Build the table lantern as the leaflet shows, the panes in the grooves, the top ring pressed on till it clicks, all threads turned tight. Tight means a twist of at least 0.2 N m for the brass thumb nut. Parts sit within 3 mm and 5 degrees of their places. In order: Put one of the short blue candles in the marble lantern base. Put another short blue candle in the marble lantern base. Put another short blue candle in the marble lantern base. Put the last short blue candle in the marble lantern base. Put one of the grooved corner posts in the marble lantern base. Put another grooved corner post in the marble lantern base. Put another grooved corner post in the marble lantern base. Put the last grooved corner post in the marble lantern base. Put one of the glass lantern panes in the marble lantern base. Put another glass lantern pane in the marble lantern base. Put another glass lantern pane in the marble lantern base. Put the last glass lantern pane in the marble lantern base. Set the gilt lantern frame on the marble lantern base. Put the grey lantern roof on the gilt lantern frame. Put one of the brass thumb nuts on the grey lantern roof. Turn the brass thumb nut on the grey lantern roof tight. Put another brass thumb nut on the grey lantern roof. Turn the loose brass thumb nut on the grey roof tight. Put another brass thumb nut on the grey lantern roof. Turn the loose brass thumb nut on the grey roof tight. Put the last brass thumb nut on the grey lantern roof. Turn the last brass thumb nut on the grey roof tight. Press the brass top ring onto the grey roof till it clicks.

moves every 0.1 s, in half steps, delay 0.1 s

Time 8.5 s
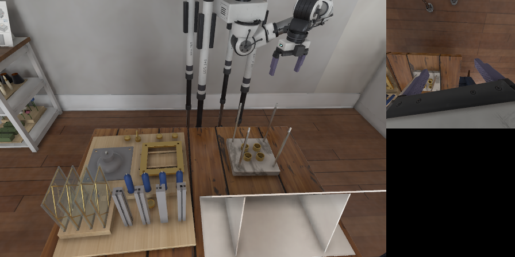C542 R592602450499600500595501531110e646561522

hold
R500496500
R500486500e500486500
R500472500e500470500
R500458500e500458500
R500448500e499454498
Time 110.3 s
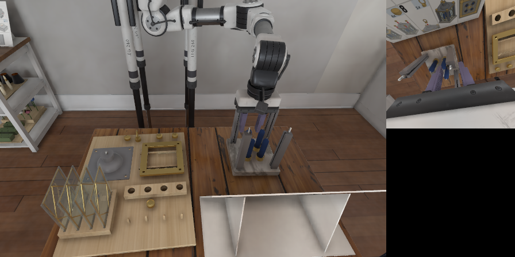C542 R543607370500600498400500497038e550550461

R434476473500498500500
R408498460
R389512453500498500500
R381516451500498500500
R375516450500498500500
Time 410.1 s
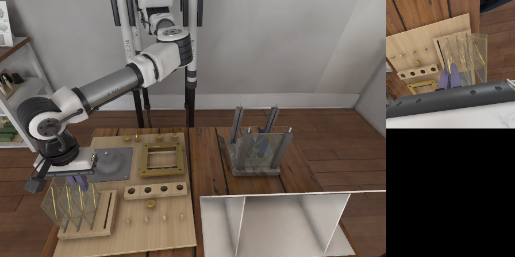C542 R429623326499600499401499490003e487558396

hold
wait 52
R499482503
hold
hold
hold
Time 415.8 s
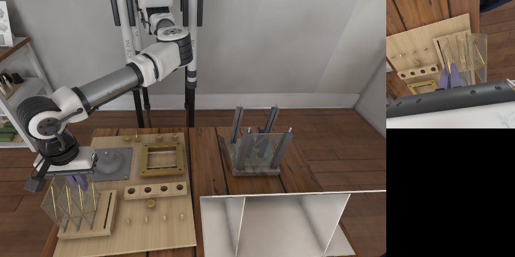C542 R429623326499600499401499490003e487558396

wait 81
R501484502
hold
hold
hold
hold
hold
hold
hold
hold
hold
hold
hold
hold
hold
hold
hold
hold
hold
hold
hold
hold
hold
hold
hold
hold
hold
hold
hold
hold
hold
hold
hold
hold
hold
hold
hold
hold
hold
hold
hold
hold
hold
hold
hold
R499482503
hold
hold
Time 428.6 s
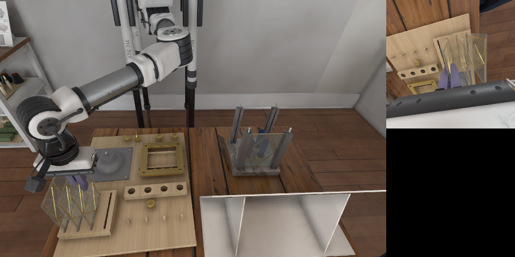C542 R429623326499600499401499490003e487558396

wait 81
R501484502
hold
hold
hold
hold
hold
hold
hold
hold
hold
hold
hold
hold
hold
hold
hold
hold
hold
hold
hold
hold
hold
hold
hold
R499482503
hold
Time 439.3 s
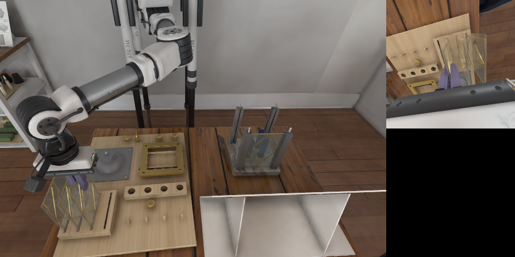C542 R429623326499600500401499490003e487558396

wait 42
R501484502
hold
hold
hold
hold
hold
hold
hold
hold
hold
hold
hold
hold
hold
hold
hold
hold
hold
hold
hold
hold
hold
hold
hold
hold
hold
hold
hold
hold
R499482503
hold
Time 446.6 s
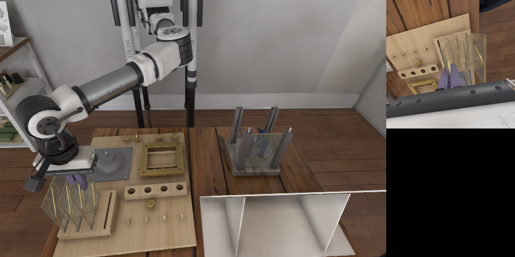C542 R429622326499600500401499490003e487558396

hold
hold
hold
hold
hold
hold
hold
hold
hold
hold
hold
hold
hold
hold
hold
hold
hold
hold
hold
hold
hold
hold
hold
hold
hold
hold
hold
hold
hold
hold
hold
R501484502
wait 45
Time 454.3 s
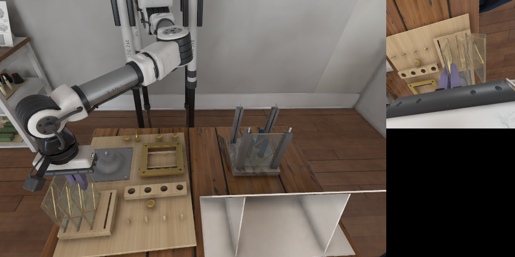C542 R429622326499600500401499490003e487557396

hold
hold
R501504502
hold
hold
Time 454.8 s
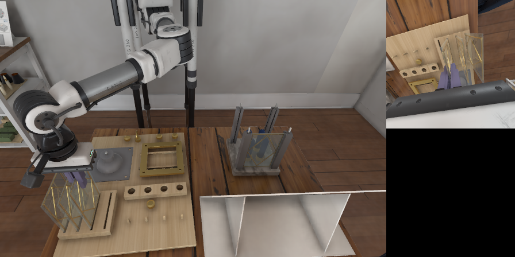C542 R429620326499600499401499490003e487556397

hold
hold
hold
hold
hold
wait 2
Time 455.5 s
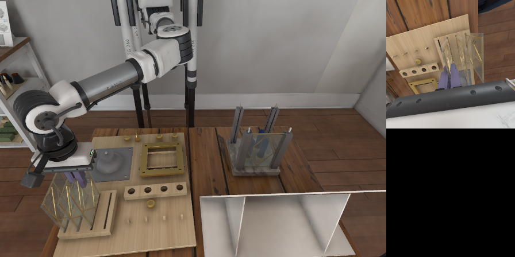C542 R429620326499600499401499490003e487556396

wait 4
R500494500
R500488500
R500486500
R500490500
hold
hold
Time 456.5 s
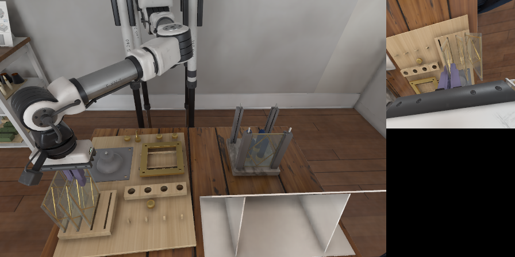C542 R429618326499600499401499490003e487556397

hold
R504474502
R513448506
R540436515
R567444529
R597450539500502500500
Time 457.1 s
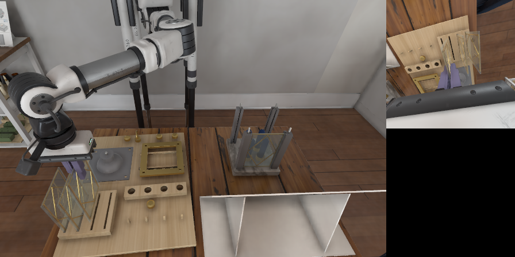C542 R432610327499600499401499490003e490551398

R614452548e604478556
R623452551500502500500
R621454552
R621454552
R621454552502502499500
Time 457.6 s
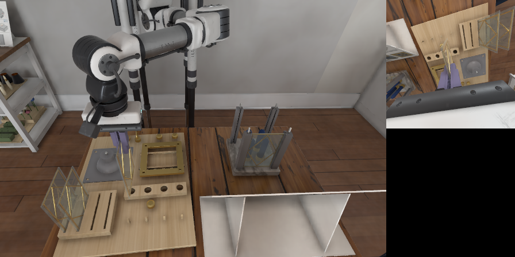C542 R460598339499600498400499491003e515545412

R624454553
R624454553500502500500
R622454554500502500500
R621456552
R621454552502502499500
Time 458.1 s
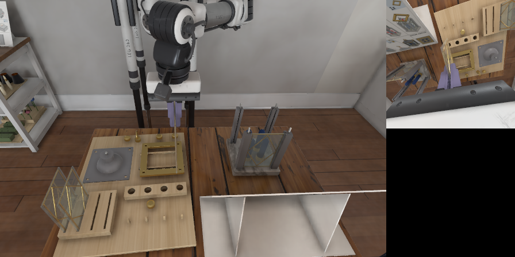C542 R491587352499600498400499493003e533539432

R621454552
R621454552500502500500
R621456552500502500500
R621460552
R621462552502502499500
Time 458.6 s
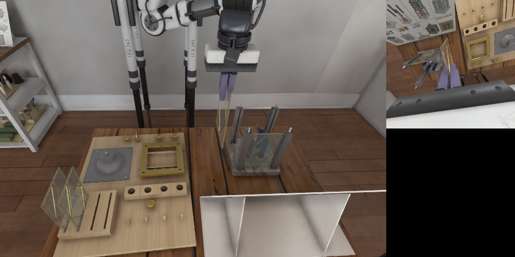C542 R522576364500600498400499495003e543536452

R622468554
R623474556500502500500
R625482555
R624486553500502500500
R612490549
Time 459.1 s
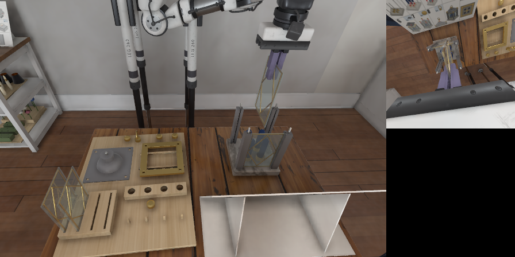C542 R554568378500600498400499496003e547535465

R593498541
R562518528
R534536514
R512530504
R506514501
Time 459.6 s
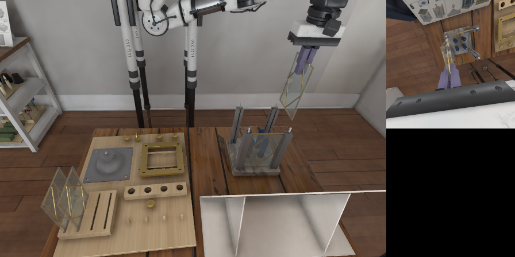C542 R574570386500600498400500497003e549537470

R500500500500502500500
hold
hold
hold
hold
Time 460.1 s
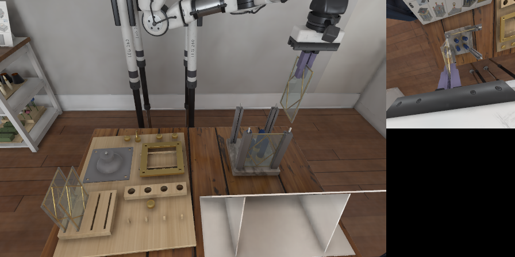C542 R575572386500600499400500498003e549538470

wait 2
R498518501
R497536502500498500500e508526509
R497544502
R500536500
R499530498
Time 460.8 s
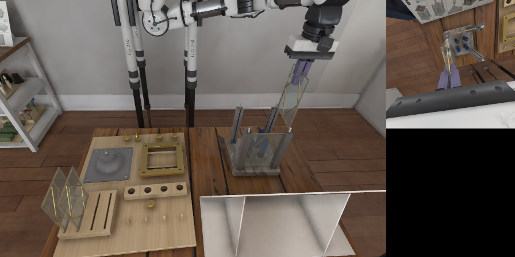C542 R574579387500600499400500497003e550542472

R500526500
hold
R500504500
hold
hold
R500526500
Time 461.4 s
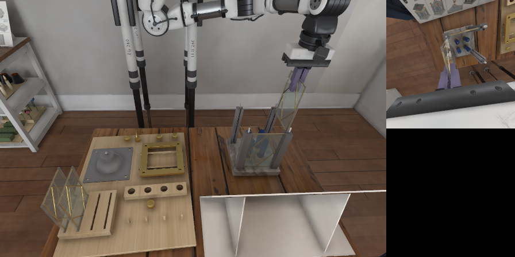C542 R574583386500600499400500497003e551544472

R500556500
R501586502
R501598502
R500606500
R500604500499500498500
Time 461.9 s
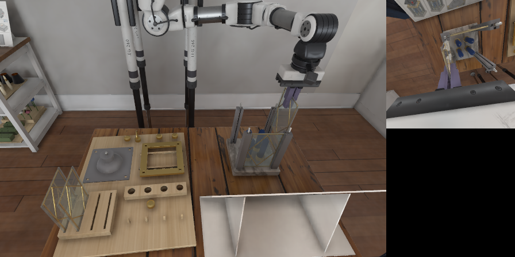C542 R575601387500600499400500497003e552552474

R500596500
R498584501
R500560500
R500538500
R500516500
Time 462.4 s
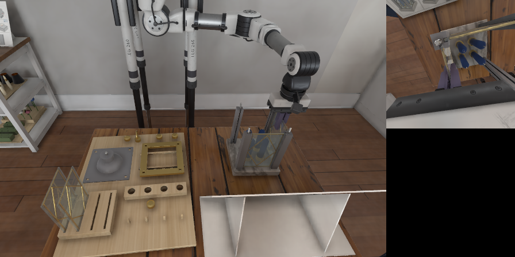C542 R575622386500600498400500497003e553563476

hold
hold
hold
R500502500500500500517
hold
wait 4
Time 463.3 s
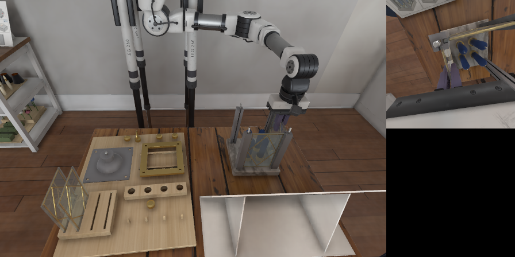C542 R574623386501600498400501497013e553564475

hold
R500500500
hold
hold
R500476500
R500448500
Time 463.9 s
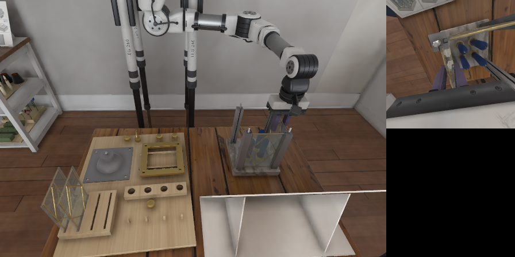C542 R574624387501600498400501497020e553564476

R500416500
R494406499501500502503
R478418490
R455442481
R424466467500498500500
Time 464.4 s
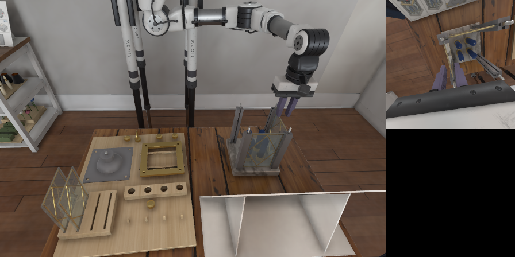C542 R573605386500600498400500497020e553555475

R399480458500498500503
R386488452500498500500e494494464
R383492450e492498453
R380496449500498500500e490500445
R379500448e486496438
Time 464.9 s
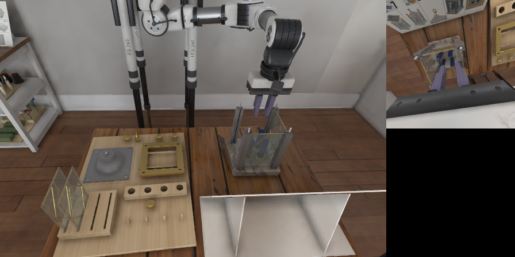C542 R548600376500600499400500495023e551551467

R380504449
R380508449498498501500
R378508450
R378510450
R380510449500498500500
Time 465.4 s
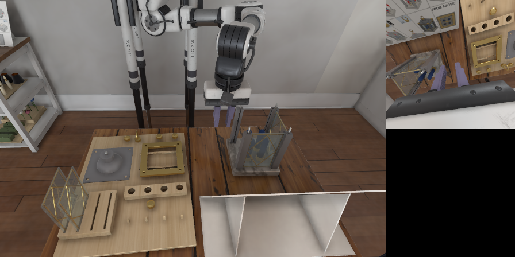C542 R517601364500600498400500494023e546550450

R380512449
R380512449
R380512449
R380510449498498501500
R379510452
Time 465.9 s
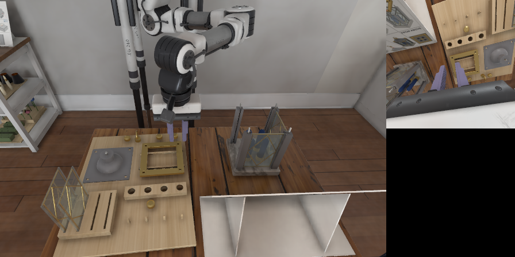C542 R486604351500600499400500493023e534550429

R379512452500498500500e423510420
R381512451e418516424
R380512449500498500500e408512427
R378512450
R379512452
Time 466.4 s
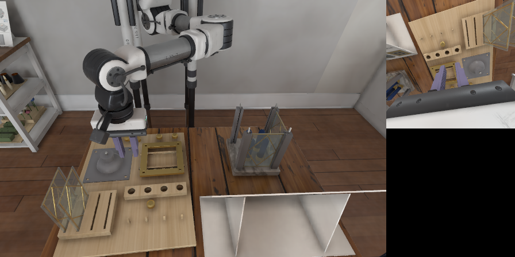C542 R456606339500600499400500491023e514552409

R381512451498498501500
R387512454
R400512460
R428518471500500500500
R458522481
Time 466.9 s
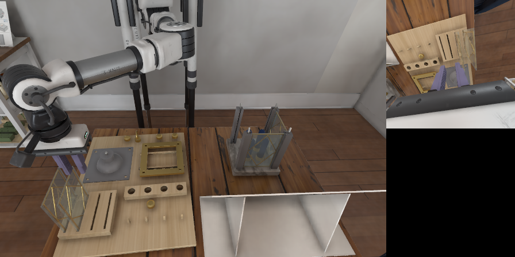C542 R426609328500600499401500489023e486554397

R482518490
hold
R499502498
hold
hold
hold
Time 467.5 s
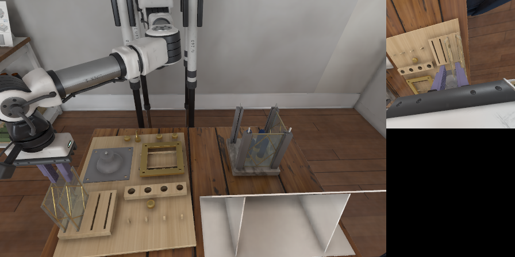C542 R420612325500600499401500489023e479556395

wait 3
R501518497501498502500
R502538496
R502554496
R501556497
R498552501
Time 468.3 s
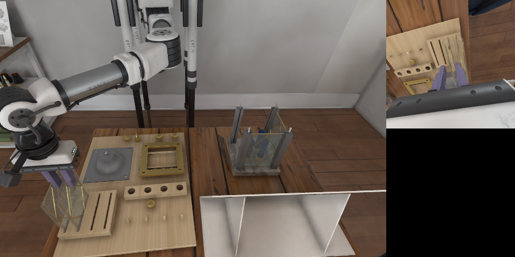C542 R421619325499600499401499489023e479559395

R498542501
R500524500
hold
hold
R500500500500500500477
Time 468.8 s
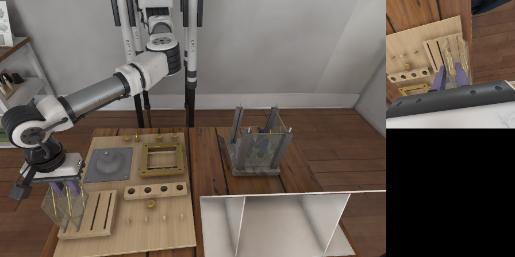C542 R421627325499600499401499489023e479564394

R500500500
hold
hold
hold
hold
hold
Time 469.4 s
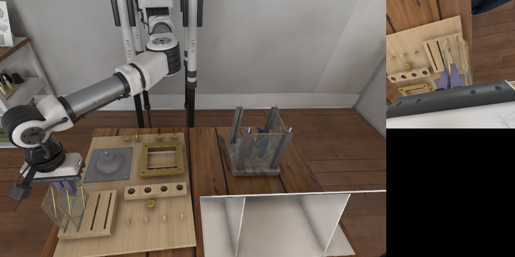C542 R421627325499600499401499489003e479564394

hold
R500494500
R500490500
R500486500
R500484500
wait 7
R498482501
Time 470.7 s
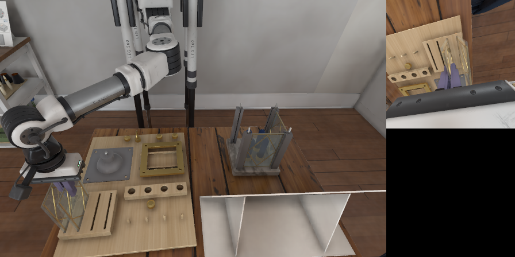C542 R421627324499600499401499489003e479563394

hold
hold
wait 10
R501484502
hold
hold
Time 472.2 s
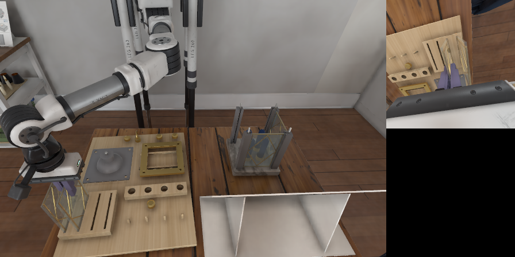C542 R421627324500600499401500489003e479563394

R498484501
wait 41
R499484503
hold
hold
hold
hold
hold
hold
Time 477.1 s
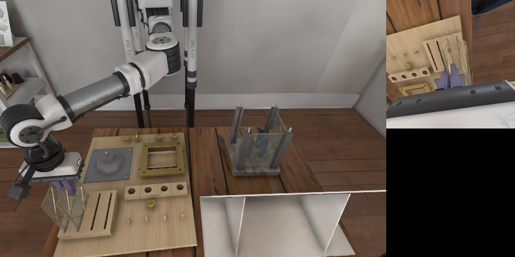C542 R421627324500600499401499489003e479563394

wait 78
R501484502
hold
hold
hold
hold
hold
hold
hold
hold
hold
hold
hold
hold
R498484501
hold
hold
hold
hold
hold
hold
hold
hold
hold
hold
hold
hold
hold
hold
hold
hold
hold
hold
hold
hold
hold
hold
hold
hold
hold
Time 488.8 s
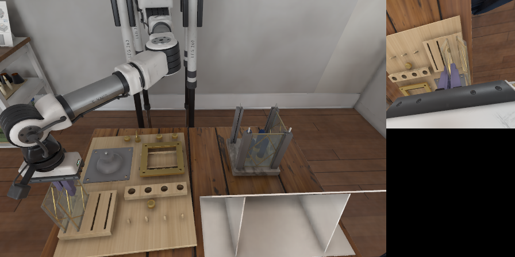C542 R421626324500600499401500489003e479563394

hold
hold
hold
hold
R499484503
hold
hold
hold
hold
hold
hold
hold
hold
hold
hold
hold
hold
hold
hold
hold
hold
hold
hold
hold
hold
hold
hold
hold
hold
hold
hold
hold
hold
hold
hold
hold
hold
hold
hold
hold
hold
hold
hold
hold
hold
hold
hold
hold
hold
hold
hold
hold
hold
hold
hold
hold
hold
hold
hold
hold
hold
hold
hold
hold
hold
hold
hold
hold
hold
hold
hold
hold
hold
R501484502
hold
hold
hold
hold
hold
hold
hold
hold
hold
hold
hold
hold
hold
hold
hold
hold
hold
hold
hold
hold
hold
hold
hold
hold
hold
hold
hold
hold
hold
R499484503
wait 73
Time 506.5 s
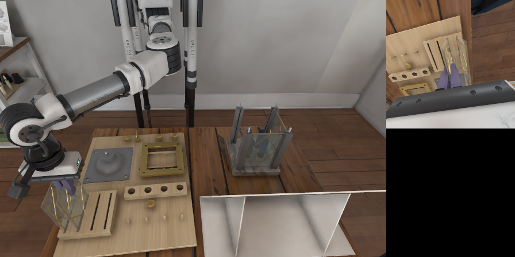C542 R421626324499600499401499489003e479563394

hold
hold
hold
hold
hold
hold
hold
hold
hold
hold
hold
hold
hold
hold
hold
hold
hold
hold
hold
hold
hold
hold
hold
hold
hold
hold
R499484503
hold
hold
hold
hold
hold
hold
hold
hold
hold
hold
hold
hold
hold
hold
hold
hold
hold
hold
hold
hold
hold
hold
hold
hold
hold
hold
hold
hold
hold
hold
R501484502
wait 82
R499484503
hold
hold
hold
hold
hold
hold
hold
hold
hold
hold
hold
hold
hold
hold
hold
hold
hold
hold
hold
hold
hold
hold
hold
hold
hold
hold
hold
hold
hold
hold
hold
hold
hold
hold
hold
hold
hold
hold
hold
hold
hold
hold
hold
hold
hold
hold
hold
hold
hold
hold
hold
hold
hold
hold
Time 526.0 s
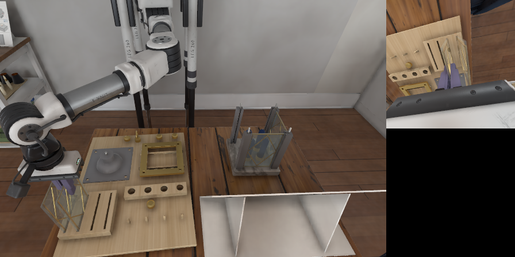C542 R421625324499600499401499489003e479562394

hold
hold
hold
hold
hold
hold
hold
hold
hold
hold
hold
hold
hold
hold
hold
hold
hold
hold
hold
hold
hold
hold
hold
R501484502
hold
hold
hold
hold
hold
hold
hold
hold
hold
hold
hold
hold
hold
hold
hold
hold
hold
hold
hold
hold
hold
hold
hold
hold
hold
hold
hold
hold
hold
hold
hold
hold
hold
hold
hold
hold
hold
hold
hold
hold
hold
hold
hold
hold
hold
hold
hold
hold
hold
hold
hold
hold
hold
hold
hold
hold
hold
hold
hold
hold
hold
hold
hold
hold
hold
hold
hold
R499484503
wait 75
R501484502
hold
hold
hold
hold
hold
hold
hold
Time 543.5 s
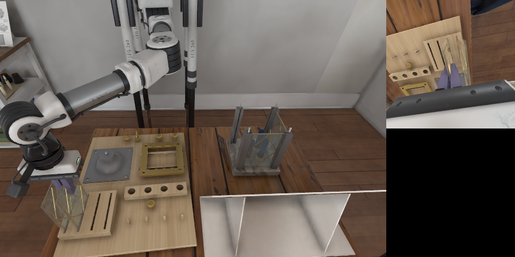C542 R421625324499600499401499489003e479562394

hold
hold
hold
hold
hold
hold
hold
hold
hold
hold
hold
hold
hold
hold
hold
hold
hold
hold
hold
hold
hold
hold
hold
hold
hold
hold
hold
hold
hold
hold
hold
hold
hold
hold
hold
hold
hold
hold
hold
hold
hold
hold
hold
hold
hold
hold
hold
hold
hold
hold
hold
hold
hold
hold
hold
hold
hold
hold
hold
hold
R499484503
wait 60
R501484502
hold
hold
hold
hold
hold
hold
hold
hold
hold
hold
hold
hold
hold
hold
hold
hold
hold
hold
hold
hold
hold
hold
hold
hold
hold
hold
hold
hold
hold
hold
hold
hold
hold
hold
hold
hold
hold
hold
hold
hold
hold
hold
hold
hold
hold
hold
hold
hold
hold
hold
hold
hold
hold
hold
R499484503
hold
hold
hold
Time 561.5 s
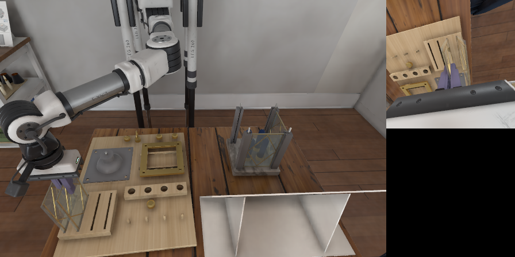C542 R421624324499600499401499489003e479562394

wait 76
R501484502
hold
hold
hold
hold
hold
hold
hold
hold
hold
hold
hold
hold
hold
hold
hold
hold
hold
hold
hold
hold
hold
hold
hold
hold
hold
hold
hold
hold
hold
hold
hold
hold
hold
hold
hold
R499484503
hold
hold
hold
hold
hold
hold
hold
hold
hold
hold
hold
hold
hold
hold
hold
hold
hold
hold
hold
hold
hold
hold
hold
hold
hold
hold
hold
hold
hold
hold
hold
hold
hold
hold
hold
hold
hold
hold
hold
hold
hold
hold
hold
hold
hold
hold
hold
hold
hold
hold
hold
hold
hold
hold
hold
hold
hold
hold
hold
hold
hold
hold
hold
hold
hold
hold
hold
hold
hold
hold
hold
R499484503
hold
hold
hold
hold
hold
hold
hold
hold
hold
hold
hold
hold
hold
hold
hold
hold
hold
R501484502
hold
hold
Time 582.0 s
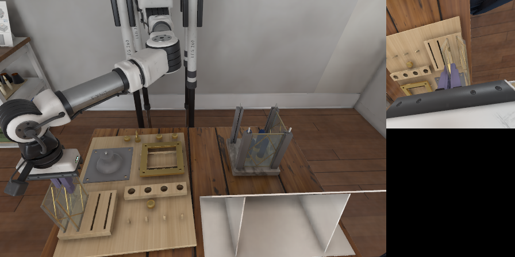C542 R421624324499600499401499489003e479561394

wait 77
R499484503
hold
hold
hold
hold
hold
hold
hold
hold
hold
hold
hold
hold
hold
hold
hold
hold
hold
hold
hold
hold
hold
hold
hold
hold
hold
hold
hold
hold
hold
hold
hold
hold
hold
hold
hold
hold
hold
hold
hold
hold
hold
hold
hold
hold
hold
hold
hold
hold
hold
hold
hold
hold
hold
hold
hold
hold
hold
hold
hold
hold
hold
hold
R501484502
hold
hold
hold
hold
hold
hold
hold
hold
hold
hold
hold
hold
hold
hold
hold
hold
hold
hold
hold
hold
hold
hold
hold
hold
hold
hold
hold
hold
hold
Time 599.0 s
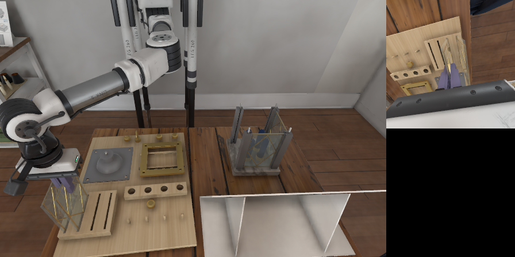C542 R421623324499600499401499489003e479561394

hold
hold
hold
hold
hold
hold
hold
hold
hold
hold
hold
hold
hold
hold
hold
hold
hold
hold
hold
hold
hold
hold
hold
hold
hold
hold
hold
hold
hold
hold
hold
hold
hold
hold
R499484503
hold
hold
hold
hold
hold
hold
hold
hold
hold
hold
hold
hold
hold
hold
hold
hold
hold
hold
hold
hold
hold
hold
hold
hold
hold
hold
hold
hold
hold
hold
hold
hold
hold
hold
hold
hold
hold
hold
hold
hold
hold
hold
hold
hold
hold
hold
hold
hold
hold
hold
hold
hold
hold
hold
hold
hold
hold
hold
hold
hold
R501484502
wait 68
R499484503
hold
hold
hold
hold
hold
hold
hold
hold
hold
hold
hold
hold
hold
hold
hold
hold
hold
hold
hold
hold
hold
hold
hold
hold
hold
hold
hold
hold
hold
hold
hold
hold
hold
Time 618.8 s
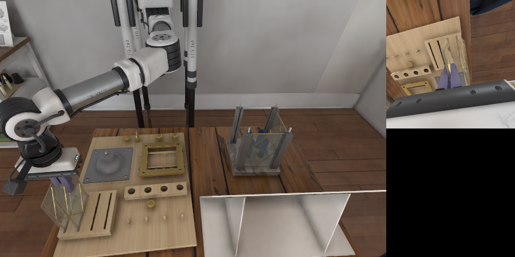C542 R421623324499600499401499489003e479561395

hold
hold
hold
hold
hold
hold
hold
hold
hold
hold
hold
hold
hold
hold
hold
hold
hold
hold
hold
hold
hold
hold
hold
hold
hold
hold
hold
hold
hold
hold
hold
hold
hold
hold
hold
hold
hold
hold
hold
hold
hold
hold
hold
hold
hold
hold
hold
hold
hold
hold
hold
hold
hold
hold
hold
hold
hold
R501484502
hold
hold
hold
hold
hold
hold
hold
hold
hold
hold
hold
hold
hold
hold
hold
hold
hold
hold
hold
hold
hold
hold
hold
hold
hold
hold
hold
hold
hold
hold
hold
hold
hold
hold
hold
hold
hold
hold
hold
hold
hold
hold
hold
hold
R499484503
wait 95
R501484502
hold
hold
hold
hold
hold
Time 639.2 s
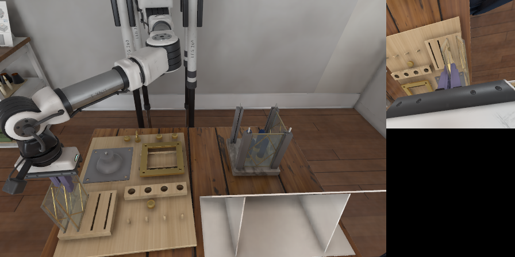C542 R421622324499600499401499489003e479561395

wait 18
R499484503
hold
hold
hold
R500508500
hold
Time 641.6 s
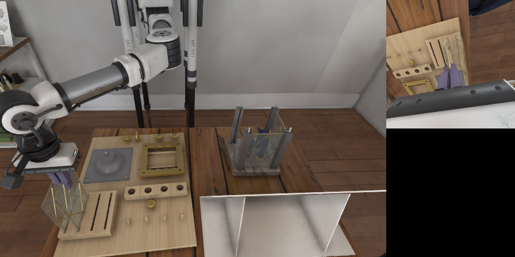C542 R421619325499600499401499489004e479560395

hold
hold
hold
hold
hold
hold
hold
hold
hold
hold
hold
hold
hold
hold
hold
hold
hold
hold
hold
R500504500
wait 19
R500498500
R500494500
R500490500
R500488500
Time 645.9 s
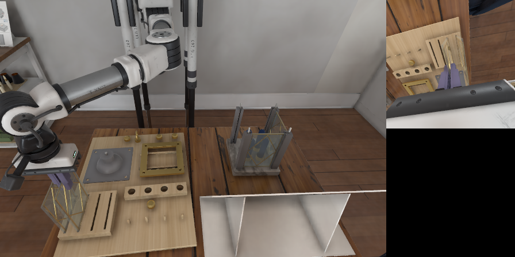C542 R421620325499600499401499489003e479560395

hold
hold
hold
hold
R500486500
hold
hold
hold
hold
R500484500
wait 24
R499484503
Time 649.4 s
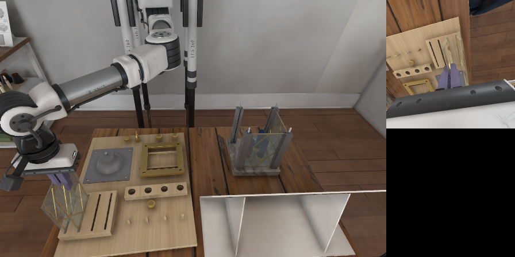C542 R421619324499600499401499489003e479559395

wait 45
R501484502
hold
hold
hold
hold
hold
hold
hold
hold
hold
hold
hold
hold
hold
hold
hold
hold
hold
hold
R498484501
hold
hold
hold
